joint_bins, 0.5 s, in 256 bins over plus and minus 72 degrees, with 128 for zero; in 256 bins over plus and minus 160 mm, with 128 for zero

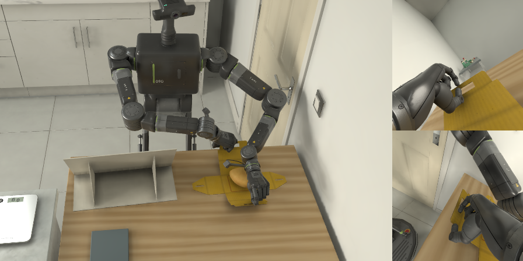R joints 78 -10 -85 70 98 -60 -17, 337 248 57, -22 -2 -97, -9 100 0, 21, tips 18 22 107, 18 69 108, 6 45 63, -10 42 56, -22 42 51. L joints 63 53 -80 85 -23 -38 104, 677 339 75, 72 7 -69, -69 -6 -72, 1, tips 18 -35 106, 20 -56 109, 7 -45 62, -10 -42 56, -22 -42 51. Torso joints 313. Base. Camera 1708 -23 1466, -72 7 -69, 6 100 5

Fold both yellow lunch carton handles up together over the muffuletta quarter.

128 129 125 132 124 132 131 14 128 128 128 128 128 128 128 128 128 128 128 128 128 128 128 133 126 124 124 145 132 117 0 128 128 128 128 128 128 128 128 128 128 128 128 128 128 128 128 128 128 128
